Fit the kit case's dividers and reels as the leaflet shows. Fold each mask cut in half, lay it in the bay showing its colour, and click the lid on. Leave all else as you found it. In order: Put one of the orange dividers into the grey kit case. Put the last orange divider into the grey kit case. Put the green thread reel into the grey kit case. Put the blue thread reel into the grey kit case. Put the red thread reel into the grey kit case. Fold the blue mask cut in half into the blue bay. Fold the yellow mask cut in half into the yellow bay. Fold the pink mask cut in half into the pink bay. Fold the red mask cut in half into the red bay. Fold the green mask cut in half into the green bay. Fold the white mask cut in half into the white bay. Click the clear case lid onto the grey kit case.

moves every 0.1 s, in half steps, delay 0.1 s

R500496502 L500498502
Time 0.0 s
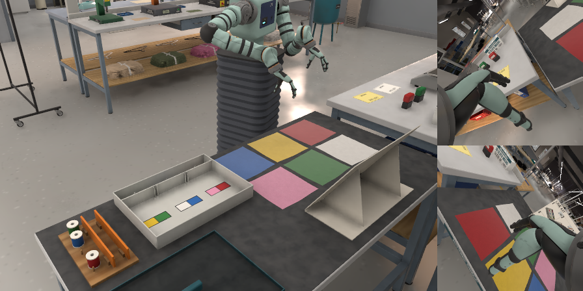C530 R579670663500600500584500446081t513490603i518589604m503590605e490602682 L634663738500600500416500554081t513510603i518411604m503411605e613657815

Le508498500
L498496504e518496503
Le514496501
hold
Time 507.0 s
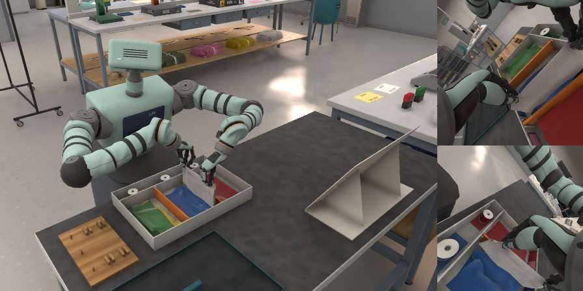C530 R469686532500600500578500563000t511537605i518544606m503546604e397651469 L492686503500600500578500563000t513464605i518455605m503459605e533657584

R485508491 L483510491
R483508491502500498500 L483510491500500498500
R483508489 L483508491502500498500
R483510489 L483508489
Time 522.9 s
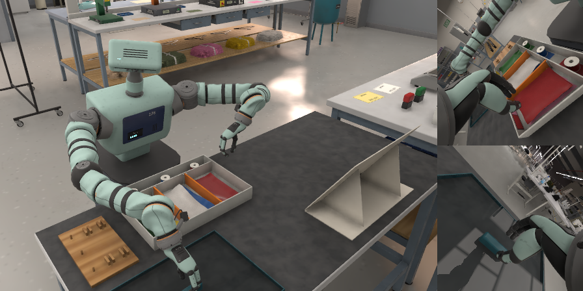C530 R480700411500600500564500423038t513514604i518565605m503565605e403656471 L510674534500600499578500563018t512476604i518446605m503445605e541649616

R496506504t500502500i500498500m500499500
R496506504t500498500i500500501
R496508504t499494501i500503501
R498508504
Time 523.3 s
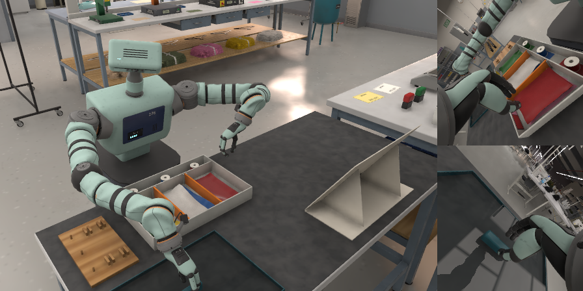C530 R480703411500600500564500423032t513518604i518562605m503563605e403657471 L510674534500600499578500563018t512476604i518446605m503445605e541649616

R498508504
R496508504
R496508504
R496508502
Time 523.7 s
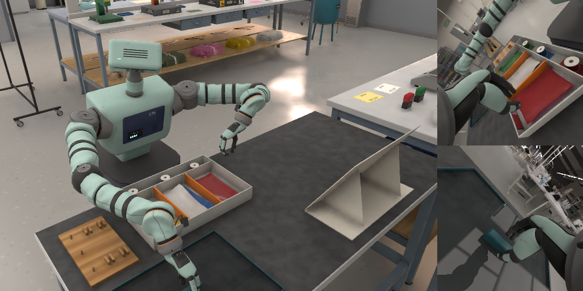C530 R480705411500600500564500423035t513516605i518563606m503563605e403658471 L510674534500600499578500563018t512476604i518446605m503445605e541649616

R498506502
R498506504
R496508504
R496506504
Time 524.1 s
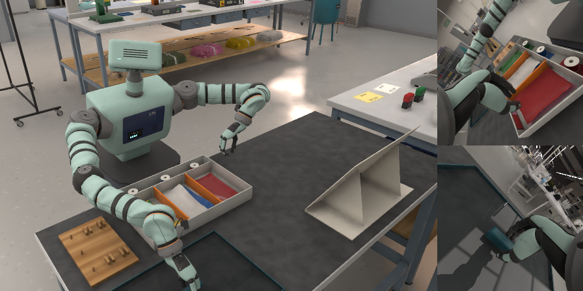C530 R480708411500600500564500423035t513516605i518563606m503563605e403660471 L510674534500600499578500563018t512476604i518446605m503445605e541649616

R496506504
hold
hold
hold
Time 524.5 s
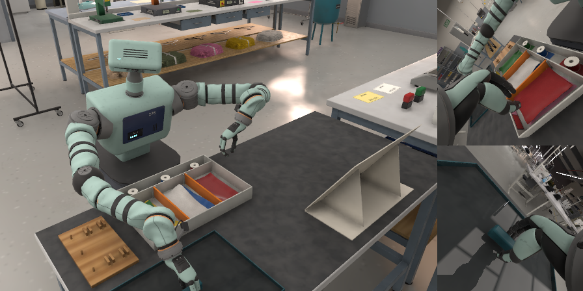C530 R480709411500600500564500423035t513516605i518563606m503563605e403661471 L510674534500600499578500563018t512476604i518446605m503445605e541649616

Rt500505500i500495500m500496500
Rt500506500i500494500m500495500
R498496502i500494500m500495500
Rt500505500i500493500m500495500
Rt500505500i500493500m500495500
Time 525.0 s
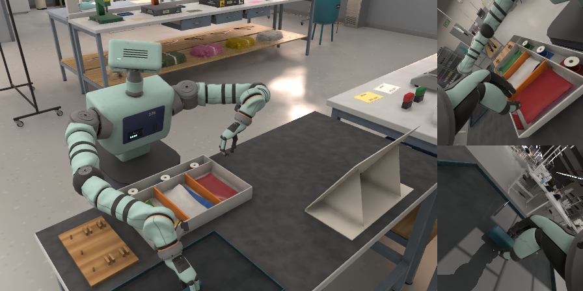C530 R480709411500600500564500423025t513521605i518557606m503559605e403661471 L510674534500600499578500563018t512476604i518446605m503445605e541649616

Ri500493500m500495500
Rt500504500i500497500m500495500
Rt500505500i500499499m500495500
Rt500502500i500496499m500499500
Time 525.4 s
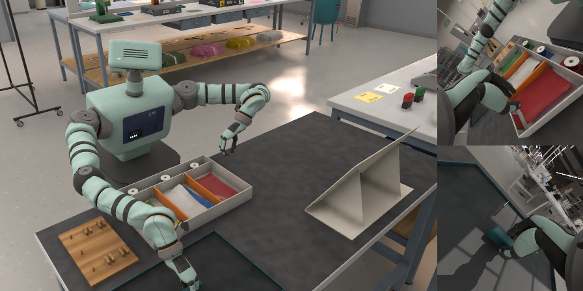C530 R480709411500600500564500423016t513525605i518553606m503553606e403661471 L510674534500600500578500563018t512476604i518446605m503445605e541649616

Rt501512496i499487496m500496498
Rt502523490i499480493m500492496
Rt503529486i499476490m501489495
hold
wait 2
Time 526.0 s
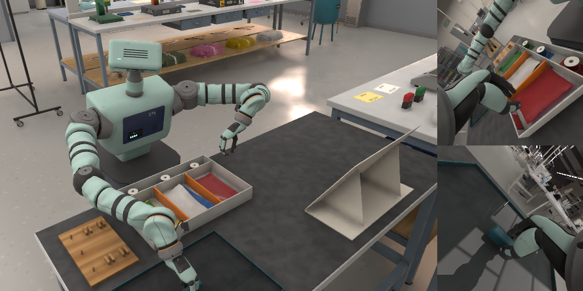C530 R480709411500600500564500423012t513527604i516551606m504552605e403661471 L510674534500600499578500563018t512476604i518446605m503445605e541649616

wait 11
R496492504
R496488504
R496482504
R496476506
R496470506
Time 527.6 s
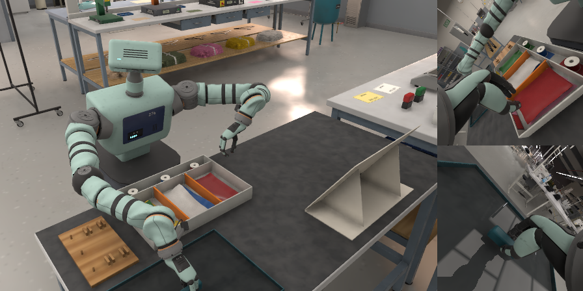C530 R480708411500600500564500423012t513527604i516551606m504552605e403660471 L510674534500600500578500563018t512476604i518446605m503445605e541649616

R496466506
R496470506
R496474504
R496480504
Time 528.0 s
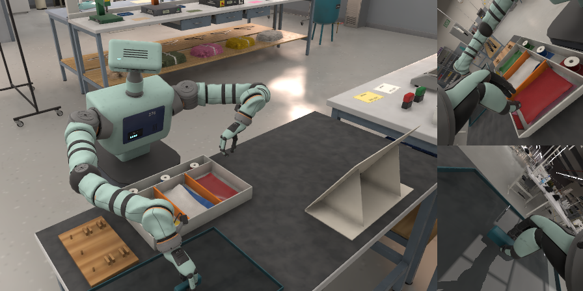C530 R480703412500600500564500423012t513527604i516551606m504552605e402658470 L510674534500600499578500563018t512476604i518446605m503445605e541649616

R496484504
hold
hold
R498494504
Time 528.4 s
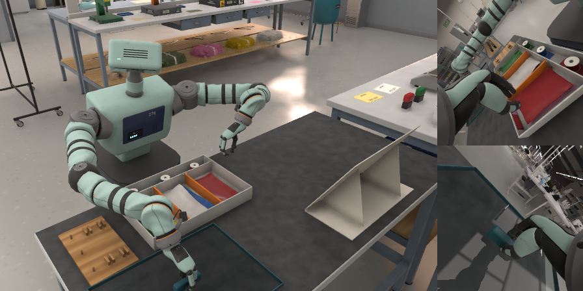C530 R479701412500600500564500423012t513527604i516551606m504552605e401657470 L510674534500600500578500563018t512476604i518446605m503445605e541649616

hold
hold
R496488508e504492502
R495480512e496488498
